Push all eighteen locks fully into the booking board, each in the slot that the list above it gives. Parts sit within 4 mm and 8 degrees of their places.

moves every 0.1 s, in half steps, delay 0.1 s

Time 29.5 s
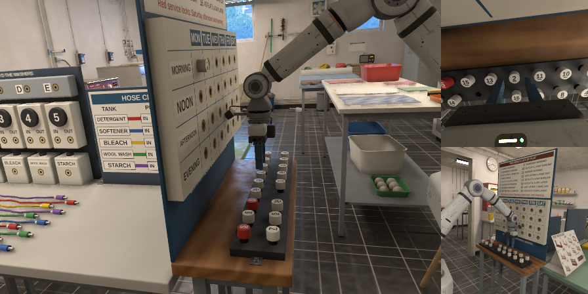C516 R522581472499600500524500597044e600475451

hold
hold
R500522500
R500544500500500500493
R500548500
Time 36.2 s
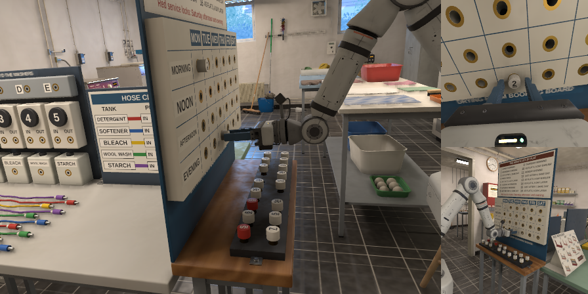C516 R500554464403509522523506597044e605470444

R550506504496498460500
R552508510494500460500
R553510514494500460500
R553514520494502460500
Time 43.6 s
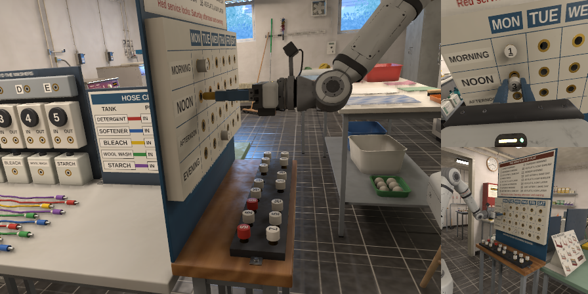C516 R495521424403498525524506597025e621462426

R466498509
R466500509
R474500509
R484498507
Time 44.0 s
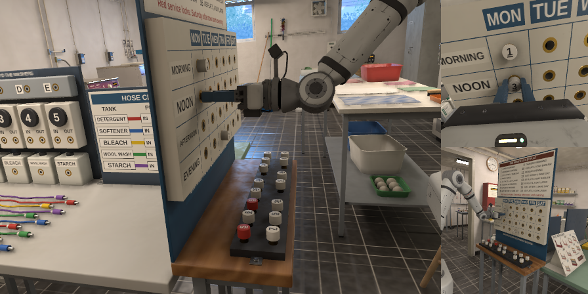C516 R488521426403498524524506597025e616464426

R492498504
hold
hold
R492500504500502502512
hold
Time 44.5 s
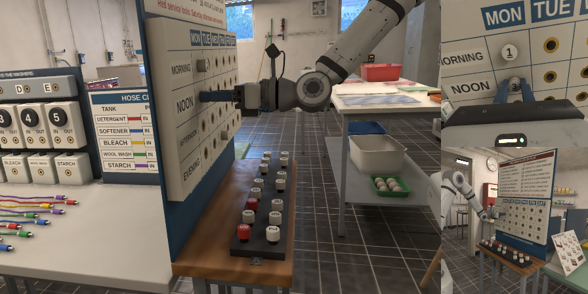C516 R487521426403498524524506597025e615464426

hold
R496500502
hold
hold
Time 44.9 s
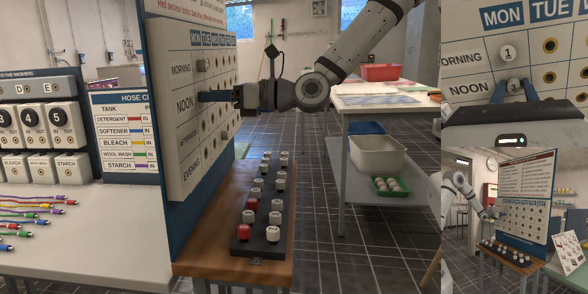C516 R487521427403497525524506597037e615465426

R506500496500496494507
R526500491499488484500
R546502494501484476500
R558504506501482470500
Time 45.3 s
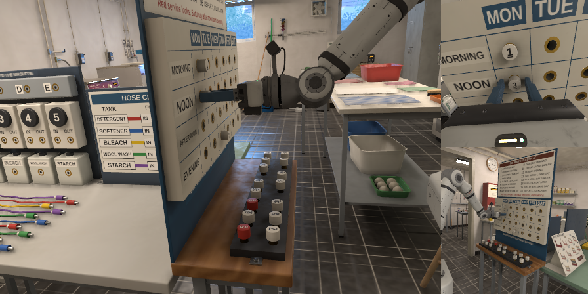C516 R489521425402504520520505598044e618463427

R559516524502484464500
R562528549502488462500
R565536569502494462500
R566542583500498462500
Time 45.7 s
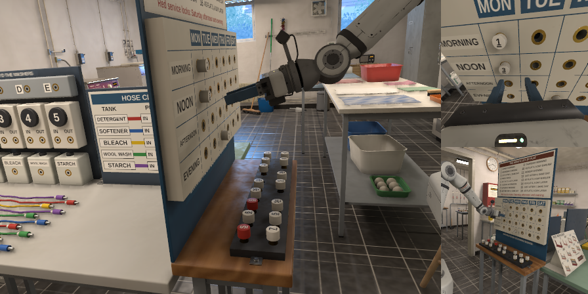C516 R502525432405528510510499599044e633457432

R562546588500502464500
R560548594501506466500
R558550594501508466500
R556550596499510466500
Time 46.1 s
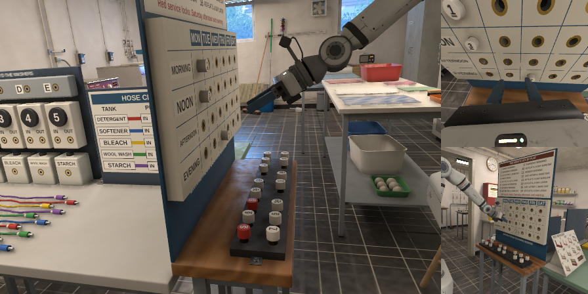C516 R515534450415551512512496599044e642455436

R554552598497510466500
R552556600497510466500
R550558600497512466500
R550558600495514466500
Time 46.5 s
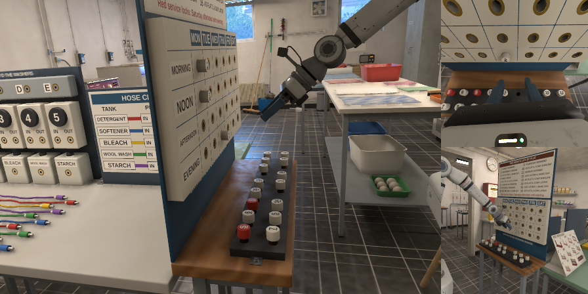C516 R526545469430569516517495598044e644455439

R548558598493512466500
R548558596491512466500
R544560594491510464500
R542562590491510464500
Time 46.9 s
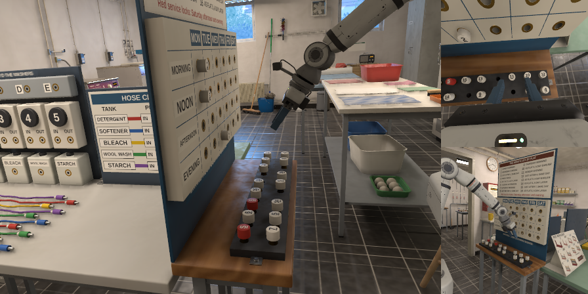C516 R536557489449585516524496597044e637456445

R540564584488508462500
R537564579486506463500
R531562567486502463500
R524560555486500463500
